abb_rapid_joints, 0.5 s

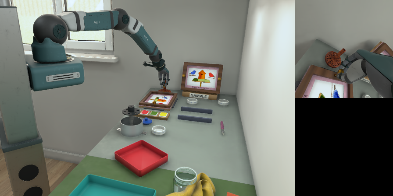R joints -18 78 53 13 0, 764 246 78, 0 0 -100, 95 31 0, 9, tips 15 35 124, 25 59 125, 6 58 124. Torso joints 771. Base. Camera -136 -908 507, 53 78 -34, 83 -56 0
MoveAbsJ [-18.1,77.7,53.0,12.6,-0.1], vmax, fine, tool0;
g_MoveTo 9.2;
Set_thumb [14.9,34.5,124.2];
Set_index [24.6,59.0,125.5];
Set_middle [5.8,58.4,124.5];
Set_torso [770.7];
Set_base [0.0,0.0,0.0];

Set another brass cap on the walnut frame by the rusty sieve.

MoveAbsJ [-18.0,79.7,51.3,12.3,-0.1], vmax, fine, tool0;
g_MoveTo 0.0;
Set_thumb [16.8,46.3,120.8];
Set_index [22.6,50.1,122.5];
Set_middle [5.7,54.8,122.8];
Set_base [0.2,0.0,0.0];
